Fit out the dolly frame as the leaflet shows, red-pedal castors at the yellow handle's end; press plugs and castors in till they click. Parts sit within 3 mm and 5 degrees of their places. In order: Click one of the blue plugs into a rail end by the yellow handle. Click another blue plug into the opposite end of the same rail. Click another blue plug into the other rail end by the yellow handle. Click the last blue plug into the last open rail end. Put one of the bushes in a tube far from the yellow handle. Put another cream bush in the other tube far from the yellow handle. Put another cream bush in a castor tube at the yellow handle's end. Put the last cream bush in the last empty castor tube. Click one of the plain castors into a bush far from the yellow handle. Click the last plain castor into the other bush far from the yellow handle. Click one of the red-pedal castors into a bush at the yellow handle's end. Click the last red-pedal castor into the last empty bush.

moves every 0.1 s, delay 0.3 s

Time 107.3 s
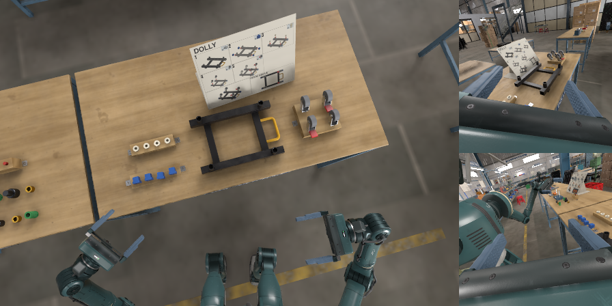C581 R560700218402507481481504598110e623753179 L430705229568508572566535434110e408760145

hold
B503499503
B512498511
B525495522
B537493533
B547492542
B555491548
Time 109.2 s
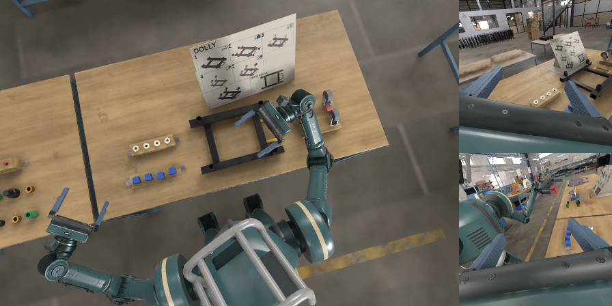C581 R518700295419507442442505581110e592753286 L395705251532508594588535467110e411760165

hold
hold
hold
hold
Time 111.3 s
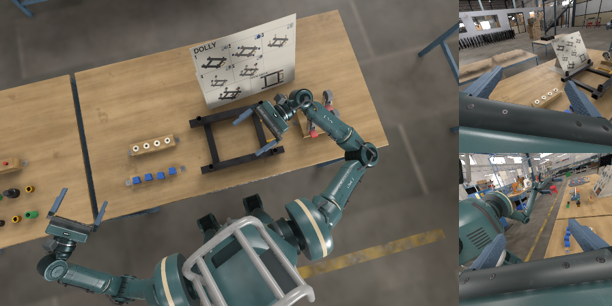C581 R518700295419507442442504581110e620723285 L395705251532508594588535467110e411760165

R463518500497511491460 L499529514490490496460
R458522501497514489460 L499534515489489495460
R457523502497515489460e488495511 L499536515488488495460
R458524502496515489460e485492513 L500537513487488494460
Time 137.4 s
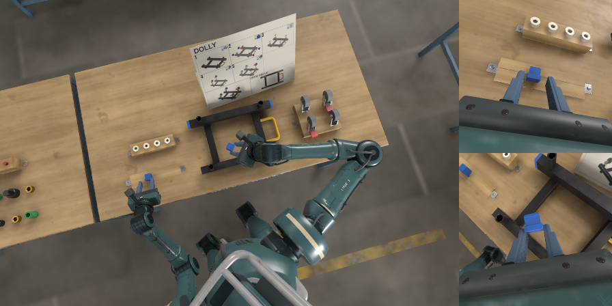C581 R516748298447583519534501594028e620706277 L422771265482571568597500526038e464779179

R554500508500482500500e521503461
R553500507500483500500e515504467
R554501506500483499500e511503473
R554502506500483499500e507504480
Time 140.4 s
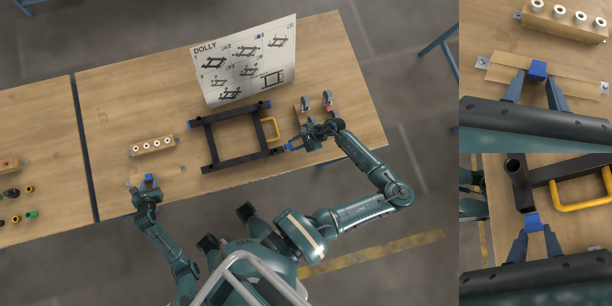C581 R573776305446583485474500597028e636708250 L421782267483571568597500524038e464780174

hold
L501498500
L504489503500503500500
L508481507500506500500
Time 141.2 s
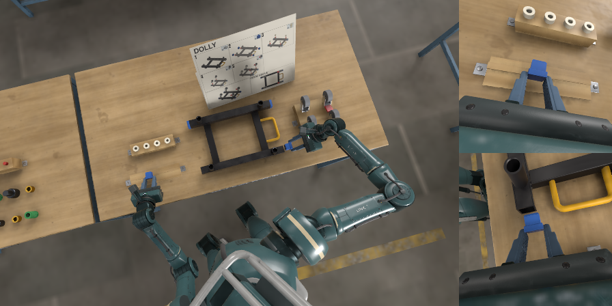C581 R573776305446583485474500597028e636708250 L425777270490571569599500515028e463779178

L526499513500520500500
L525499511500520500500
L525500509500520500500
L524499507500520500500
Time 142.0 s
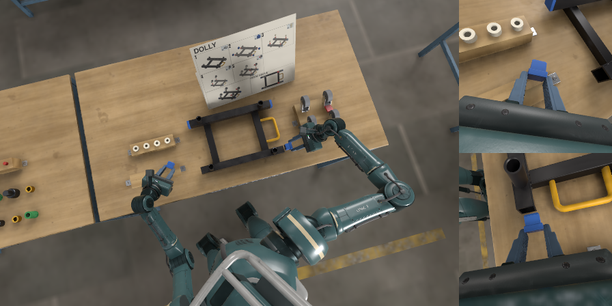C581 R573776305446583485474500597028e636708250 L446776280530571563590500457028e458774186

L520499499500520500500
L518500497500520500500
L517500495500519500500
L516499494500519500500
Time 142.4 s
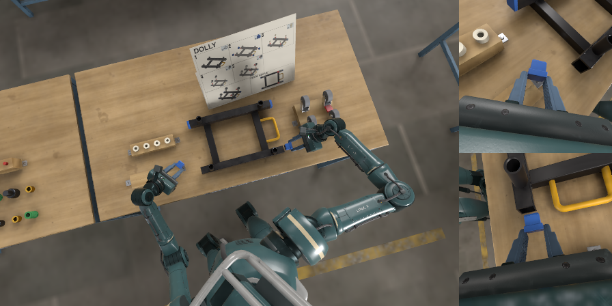C581 R573776305446583485474500597028e636708250 L455776280547571552574500433028e453771190

L514499493500520500500
L512499493500520500500e487490508
L511499492500520500500e482489505
L509500491500518500500e482488504
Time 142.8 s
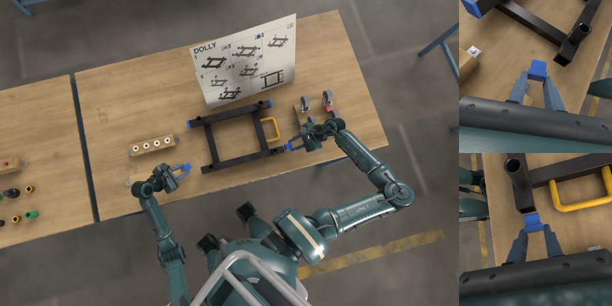C581 R573776305446583485474500597028e636708250 L462775278560571536552500415028e451768193

L510504494500513500500e486491501
L511509498500508500500e491496499
L508507500e495499499
hold
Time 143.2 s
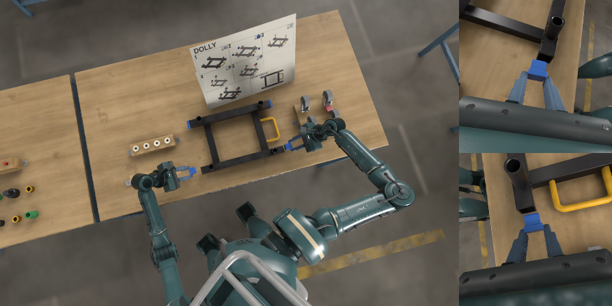C581 R573776305446583485474500597028e636708250 L466776274568571520529500404028e444763195

hold
hold
R498500496500500501500
R496500493499500502500 L501501500
R494500494 L506501500500500499500
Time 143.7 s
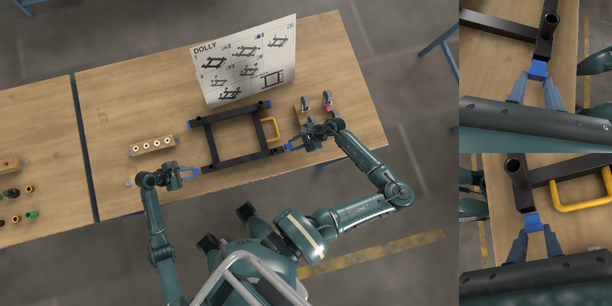C581 R573776305446583485474500597028e636708250 L468778274568571518526500404028e442763195

R493500496 L510502501501501498500
R492500498 L511502502
R493499498 L510501502
R495500499
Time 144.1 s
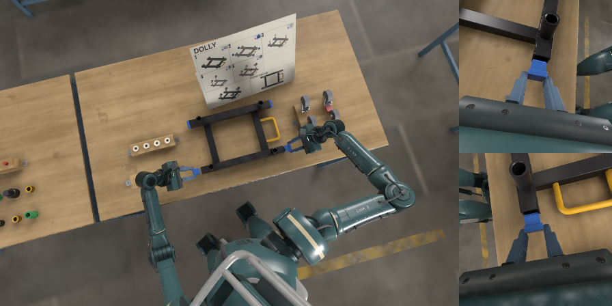C581 R571776303445582485474501597028e636708249 L469778274569570518526500403028e444764195

hold
L500500500
hold
R499500500 L501500500
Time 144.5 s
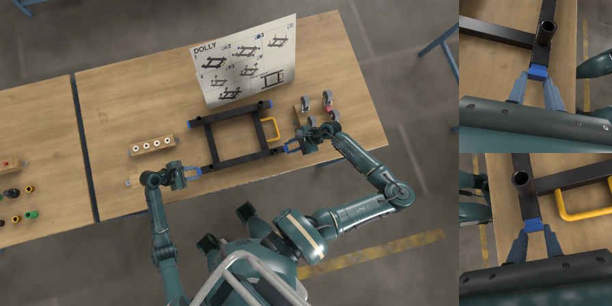C581 R568776302445582485474500597028e636708250 L473778275570570518525500403028e445764195

R496500499 L504500501
R493500498 L509500502
R491499498 L511500502
R490499497 L511500502
R487498496500500501500 L515499503
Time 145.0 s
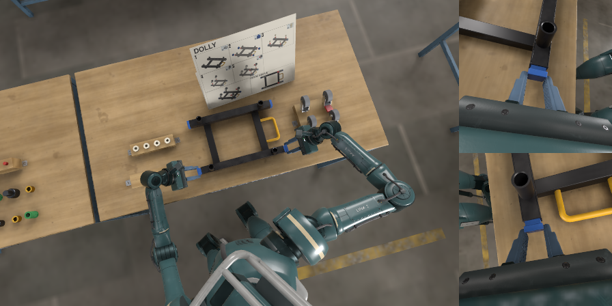C581 R567776302445582485474501597028e636708251 L474778275569570518526500403028e446764195

R483498495 L519499503
R482498495 L521499504
R482498495 L521499504
hold
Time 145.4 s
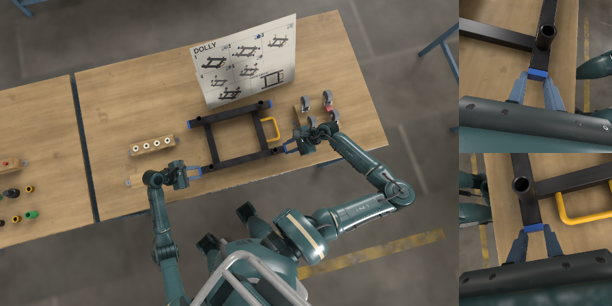C581 R566776302447584486475500597028e636707251 L474778276568571518526499404028e446764196

L520499503
R487499496 L515500503
R492499497 L509500502
R497500499 L503500501
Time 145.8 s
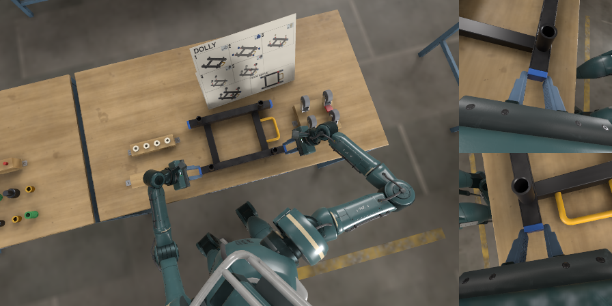C581 R566776302448584486475500597028e636707251 L475778276567572518527500404028e446764196

R501500500 L499500500
R502500500 L498501500
hold
hold
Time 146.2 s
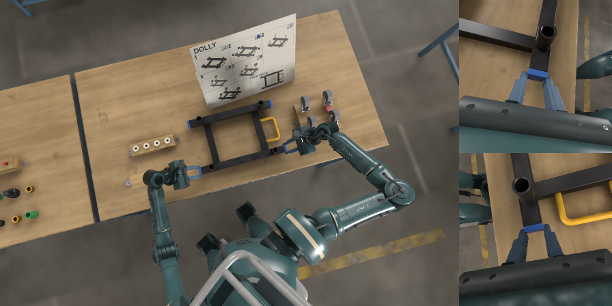C581 R566776302446583485474500597028e636707251 L475778276568571518526500403028e446764196

R500500500500500500500 L500500500500500500500
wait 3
R500500500500500500510 L500500500500500500510
hold
hold
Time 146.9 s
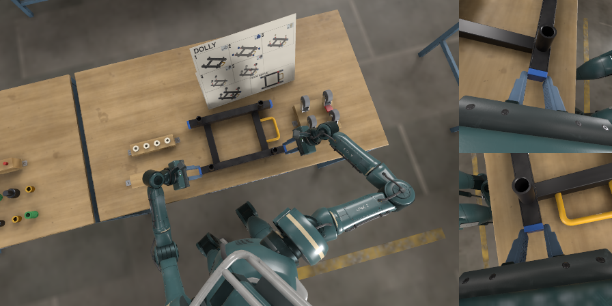C581 R566776302446583485474500597028e636707251 L475778276569570518526500403028e446764195

hold
R501495501500501501500 L496497499500499500500
R504483503500502501500 L488490496500496500500
R503469506500505501500 L479485493500491500500
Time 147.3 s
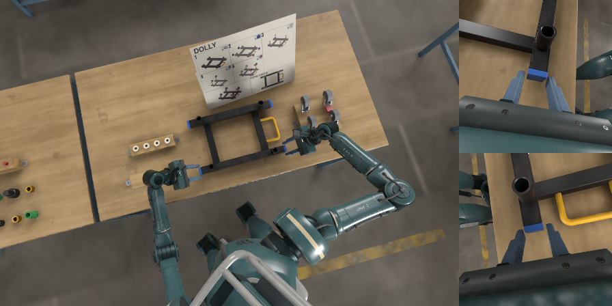C581 R566776302446583485474500597038e636707251 L475778276569570518526500403038e446764195

R494458508501509501500 L473489490500485500500
R485452509501513501500 L469495488500482500500
R481450510501515501500e501501498 L468497487500481500500
R482452511501515501500e500503502 L466497486500480500500
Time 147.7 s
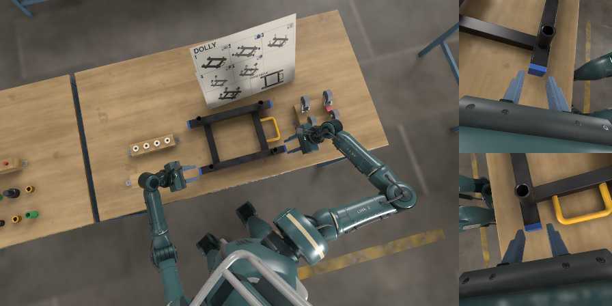C581 R567769303444582487478500598038e637707248 L470775274567570523532500405038e444765193

R482454512501516502500 L464496485500480500500
R482460512501518502500 L463496484500480499500
R482470513501519502500 L462497483501480499500
R483480513501519502500 L460497481500480500500
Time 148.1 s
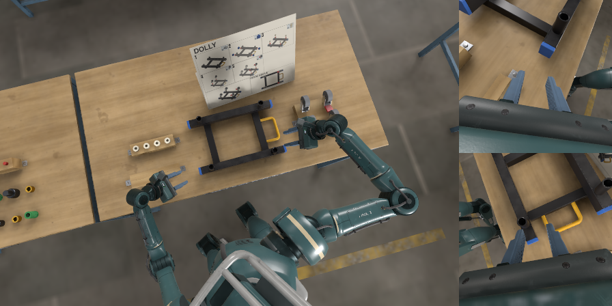C581 R560746308442581502501498600038e637707248 L455772268557571543560500420038e440771180

R486490512501518502500 L459497480500481500500
R488496512501518502500 L458497479500481500500
R489498512501519502500 L456497477500480500500
R490499511501519502500 L455497474500480500500
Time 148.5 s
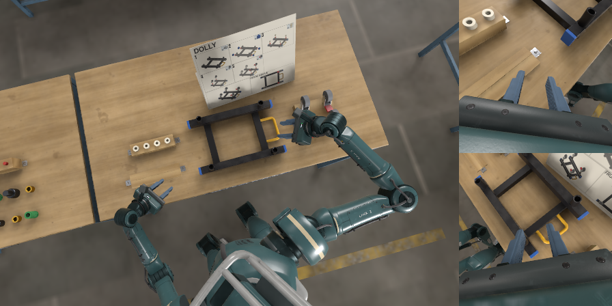C581 R552734313443580519528497596038e636705251 L438771260542570558581500441038e439774169

R492500510501518502500 L455497473500480500500
R493500510501518502500 L455497471500480500500
R494499509501519502500 L454497469500480500500
R496499508501519502500e496501510 L453497467500480500500
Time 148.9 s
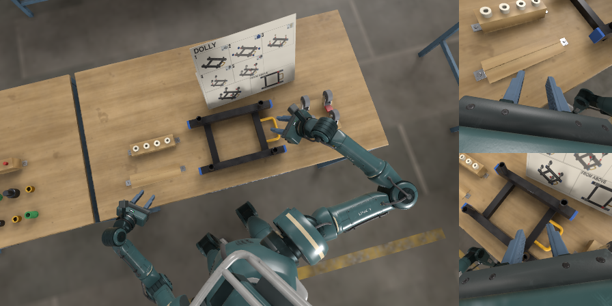C581 R548734318448578535553497585038e635703254 L420770249524570568594500467038e438775158

R497500507501518502500e495502511 L453497466500481500500
R498500506502519502500e494501512 L453497464500481500500
R499500505501519502500e493500513 L453497462500480500500
R500500504501519502500e494500513 L454498460500480500500
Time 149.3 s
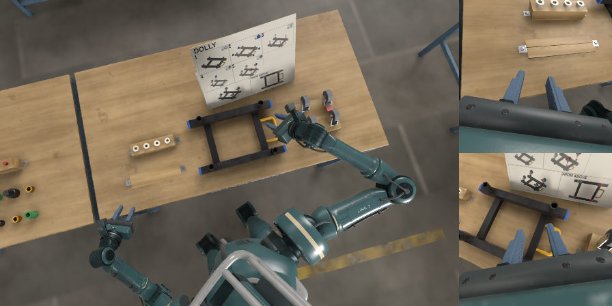C581 R546733322458576549574498567038e633703258 L400768235503570572600500496038e437775150

R501500503501518502500e494502513 L457498460500481500500
R501499501501516502500 L456497458500481500500
R501499500501512501500 L457497457500482500500
R501500500501508501500 L459497456500482500500e496494486
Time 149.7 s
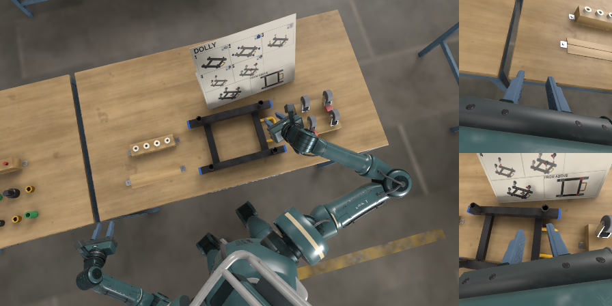C581 R545733324469574559588499548038e631703262 L383767221485570570598500521038e437774144

L460497454499481500500e495494486
R500500500500501500500 L461497453499482500500e495494488
R500500500 L462497453500482500500
L463497452500482500500e495498503
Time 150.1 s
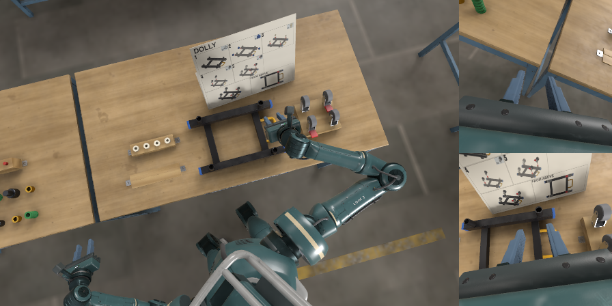C581 R546733324479572566595500530038e628704266 L363765200464570562587500549038e435772137

L466498453500483500500e495499508
L471498458500485500500e494499511
L477498466499488501500e494498511
L486499478499492500500
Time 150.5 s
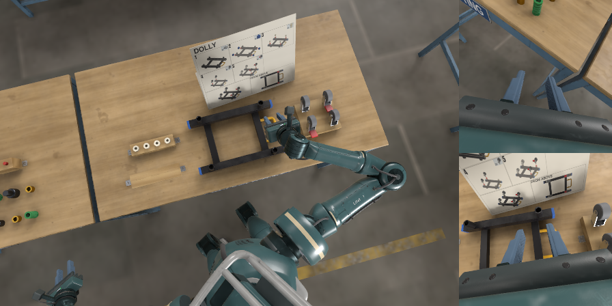C581 R546733324479573566595500530038e628704266 L347764179450570551571500571038e433770137

L494500490500496500500
hold
hold
hold
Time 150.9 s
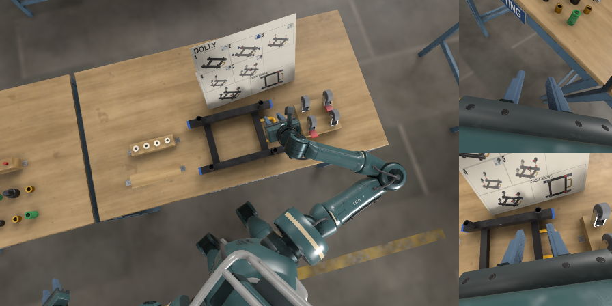C581 R546733324479573566595500530038e628704266 L339763166442570543559500580038e431770139

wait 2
B500498498
B500495493
B499490486
B499486479
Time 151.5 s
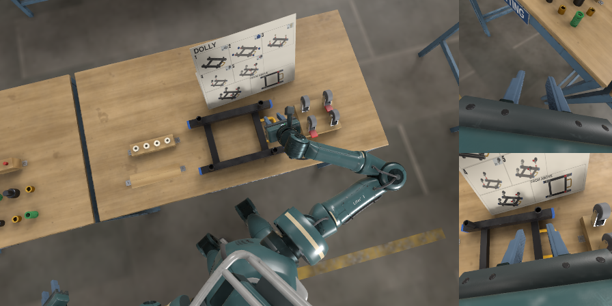C581 R546733324479573566595500530038e629704266 L339763166442570542559500581038e431770140

B498482474
B498478468
B497474463
B497471459
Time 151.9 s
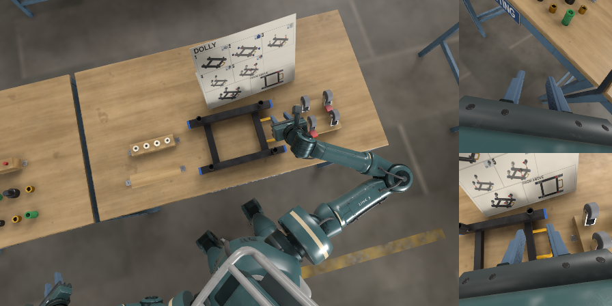C581 R556733325483573567597500525038e638704263 L342763178444570545563500578038e434770148

B497468455
B497466452
B496465449
B496463447
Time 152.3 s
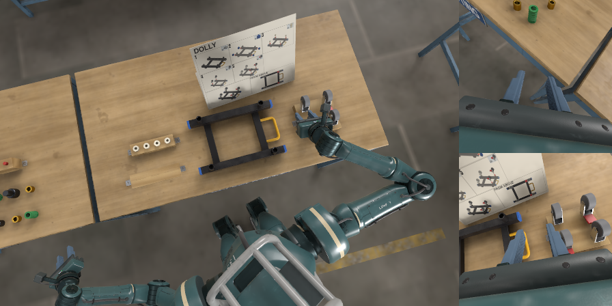C581 R583733327490573568599500514038e658704256 L353763205450570551571500570038e441770166

B495462446
B495462446
B496462445
B496463446
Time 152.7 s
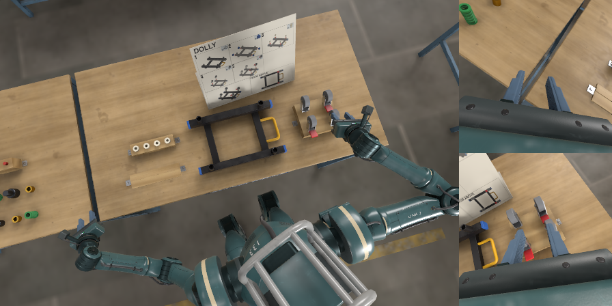C581 R618733325501573569600500499038e682704243 L372763239458570558581500558038e454770188

B496464448
B496466451
B497468454
B497471458
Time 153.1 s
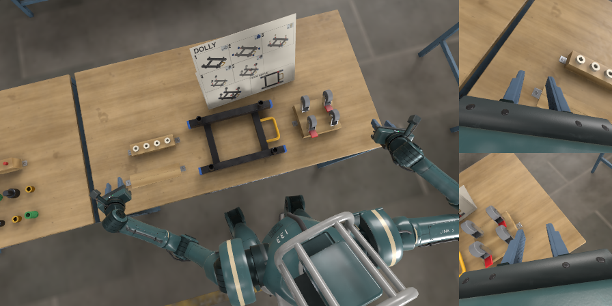C581 R654733317512573568599500483038e704704225 L398763272468570564590500545038e470770207

B497474463
B498477468
B498481474
B499485478
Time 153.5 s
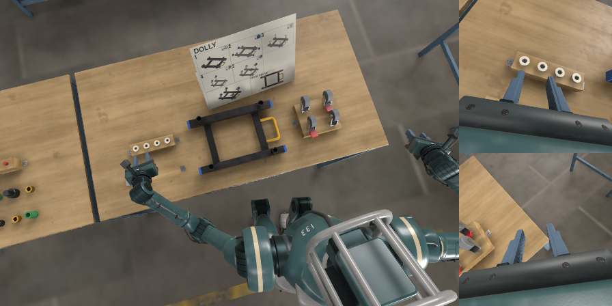C581 R683733305521573566595500470038e719704209 L423763295477570568595500532038e485770221

B499490485
B500494491
hold
hold
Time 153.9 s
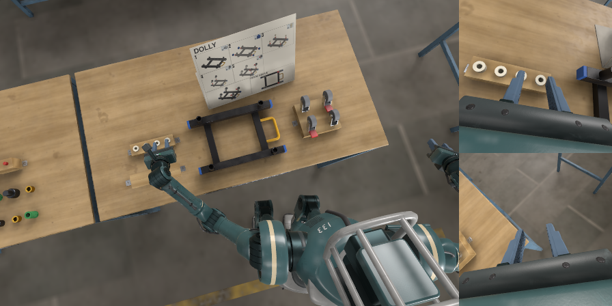C581 R699733297525573564593500463038e726704200 L439763306482570570597500525038e493770227

hold
hold
hold
L499506501
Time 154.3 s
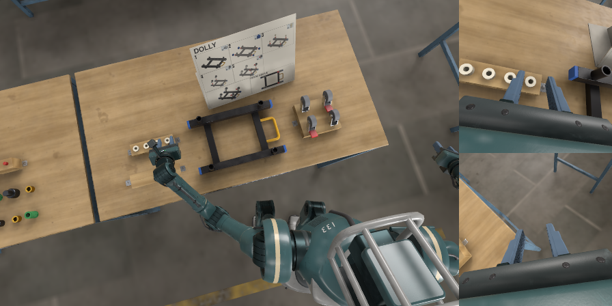C581 R700733296526573564592500462038e727704199 L440763308483570570597500524038e494770228

L499512501500501500500
L499510501
hold
hold
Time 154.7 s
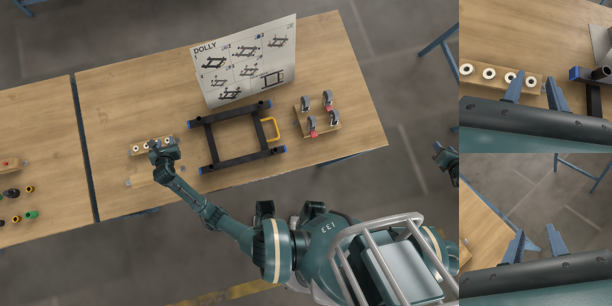C581 R700733296526573564592500462038e727704199 L440765308483570570597500524038e495770228

hold
L498510504
L497519507
L498522507
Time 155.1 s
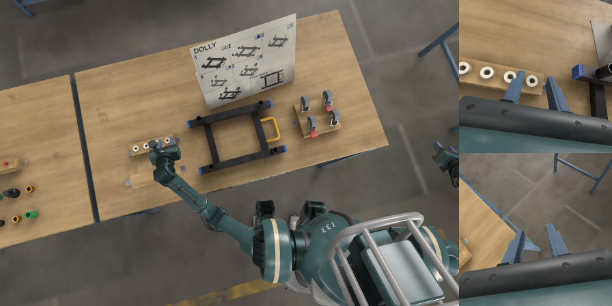C581 R700733296526573564592500462038e727704199 L440767308483570570597500523038e495770228

L498516505
L499509502
hold
hold
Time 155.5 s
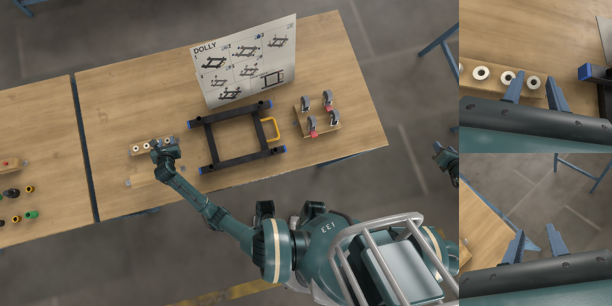C581 R700733296526573564592500462038e727704199 L439774311483569570597500523038e497772228

hold
hold
L500500500499500500462
hold
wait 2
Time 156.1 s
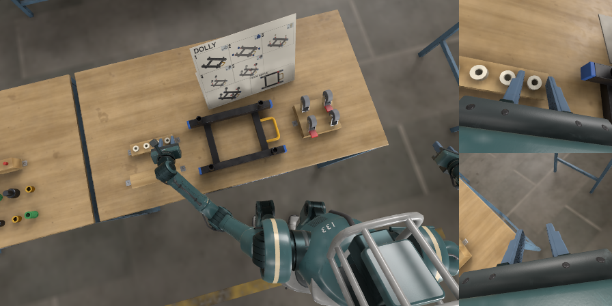C581 R700733296526573564592500462038e727704199 L439775311483570570597500523038e497772228

L500498500
L500487500
L503475501
L515471505500503500500e493494506
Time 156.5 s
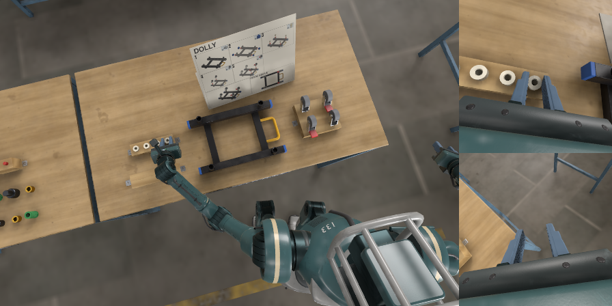C581 R700733296526573564592500462038e727704199 L439775311483570569597500523023e497772228

L531473511501507500500e497496506
L543477515500511500500
L551480518500513500500
L553482518500513499500
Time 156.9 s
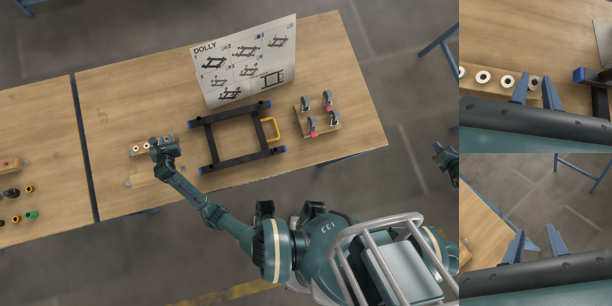C581 R700733296526573564592500462038e727704199 L443766312485570570598500521023e495770230

L550483516500512499500
L540486512500510500500
L527491508500507500500e501498506
L515495504
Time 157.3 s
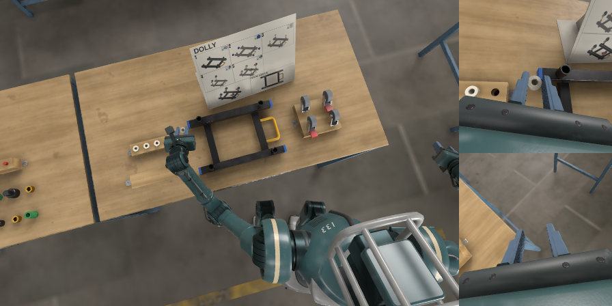C581 R700733296526573564592500462038e727704199 L464757320498570571600500503023e498769236

hold
L500500500500501500500
hold
hold
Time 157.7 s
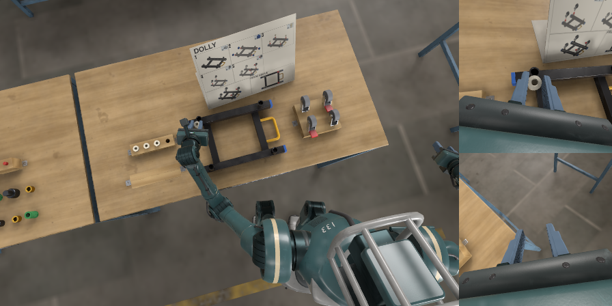C581 R700733296526573564592500462038e727704199 L474753323503570571600500495023e498768238

hold
hold
L501500513
L501502524
L501506523
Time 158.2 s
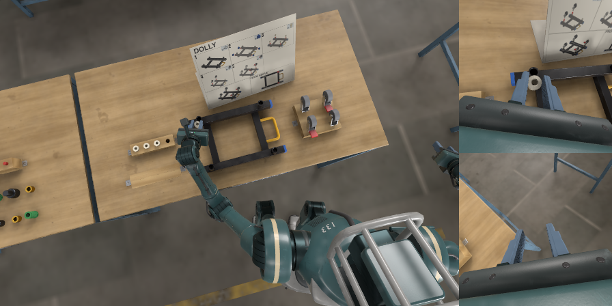C581 R700733296526573564592500462038e727704199 L474753323504570571600500494023e498768238

L501509514501500500500
L500512506
L500515502
L500516500
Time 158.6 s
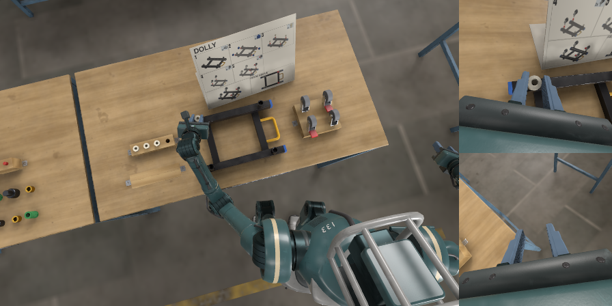C581 R700733296526573564592500462038e727704199 L474755330504570571600500494023e498766242

L500514500
L500509500
hold
hold
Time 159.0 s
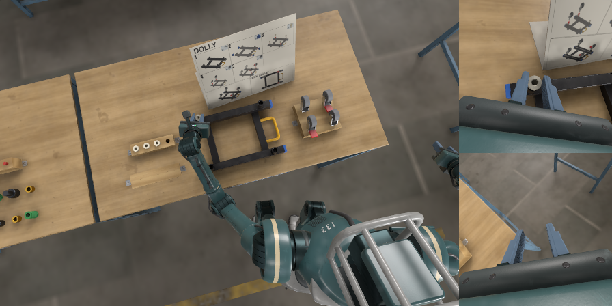C581 R700733296526573564592500462038e727704199 L474761332504570571600500494023e501769240

L500500500500500500500
hold
hold
hold
L500500500500500500513
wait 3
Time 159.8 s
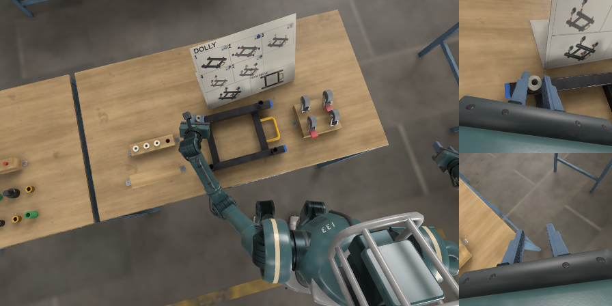C581 R700733296526573564592500462038e727704199 L474762332504569572600500494023e501769240

hold
L499490498
L498479495500499500500
L489475491500497500500
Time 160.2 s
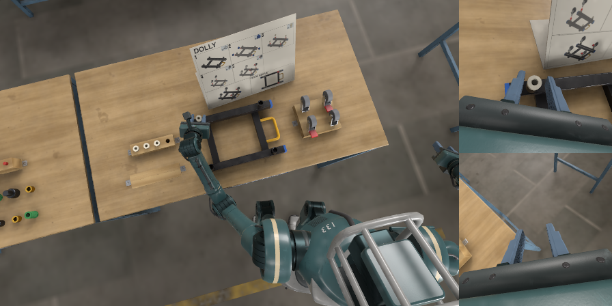C581 R700733296526573564592500462038e727704199 L474762332504569572600500494036e501769240

L476480486499494500500
L464487481499492500500
L457496478499491499500
L453502476499490499500e485496487
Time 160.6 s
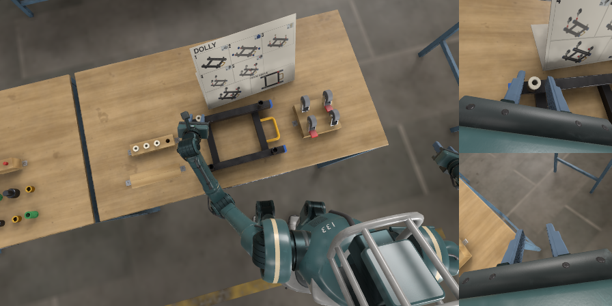C581 R700733296526573564592500462038e727704199 L471754329502569572600500497036e498766242

L453505475498489500500e486497485
L455510475498489500500e489499486
L457515476498490500500e493501486
L461521478499491500500e496503486
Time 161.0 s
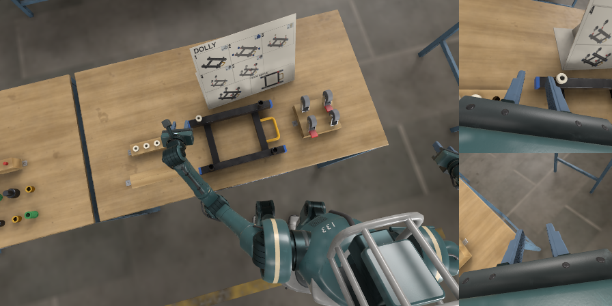C581 R700733296526573564592500462038e727703199 L453753319493570571599499511036e492764237

L465523480499492500500
L474523484499493500500
L483518490499495501500
L491511495
